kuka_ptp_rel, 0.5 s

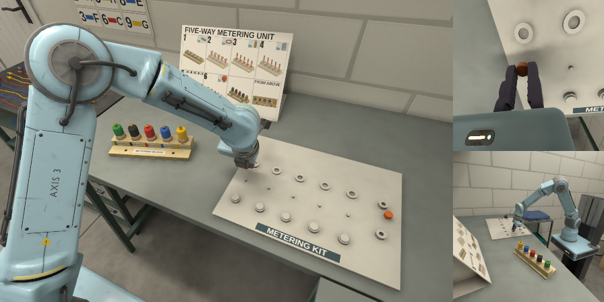R joints -12 37 -41 109 45 41 107, 578 -143 60, 31 -1 -95, -1 -100 1, 16. Torso joints 446. Base. Camera 118 -313 599, 63 33 -70, 42 -91 -5

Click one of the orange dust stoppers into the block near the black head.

PTP_REL {A1 -18.40, A2 -3.56, A3 -1.88, A4 7.70, A5 1.90, A6 -6.91, A7 11.37}
GRIP(8.7)
